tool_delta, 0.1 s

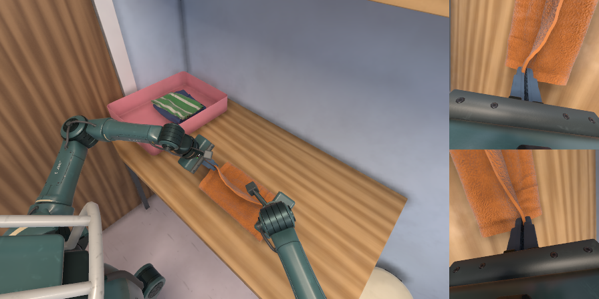R 152 629 353, 17 82 55, 59 -53 61, 3. L -28 630 525, 53 82 19, -59 52 -62, 3. Base. Camera 1475, 1 72 69, 100 -2 0

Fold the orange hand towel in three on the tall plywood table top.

R500500500500500500497 L500500500500500500497 B498500500
